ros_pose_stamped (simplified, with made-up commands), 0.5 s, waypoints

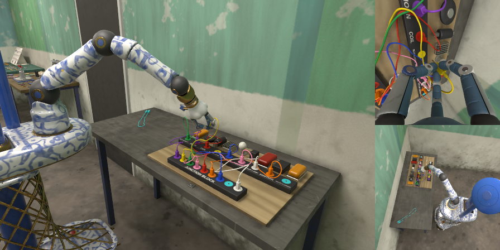R 573 -467 159, 59 -15 -79, 70 -40 59, 6, tips 0 -8 144, 12 5 145, -12 5 145. Base. Camera -198 -1112 558, 65 66 -37, 72 -70 1
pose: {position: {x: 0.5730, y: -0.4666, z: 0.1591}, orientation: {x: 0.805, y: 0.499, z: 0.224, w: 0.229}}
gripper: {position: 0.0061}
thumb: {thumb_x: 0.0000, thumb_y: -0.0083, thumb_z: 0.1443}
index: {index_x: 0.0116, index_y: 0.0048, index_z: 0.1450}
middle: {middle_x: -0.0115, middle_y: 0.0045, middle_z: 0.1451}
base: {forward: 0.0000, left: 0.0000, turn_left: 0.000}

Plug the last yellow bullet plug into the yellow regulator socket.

pose: {position: {x: 0.5846, y: -0.5037, z: 0.0941}, orientation: {x: 0.760, y: 0.541, z: 0.204, w: 0.297}}
gripper: {position: 0.0000}
thumb: {thumb_x: 0.0000, thumb_y: -0.0012, thumb_z: 0.1403}
index: {index_x: -0.0024, index_y: -0.0012, index_z: 0.1380}
middle: {middle_x: 0.0025, middle_y: -0.0014, middle_z: 0.1380}
base: {forward: 0.0002, left: -0.0001, turn_left: 0.000}
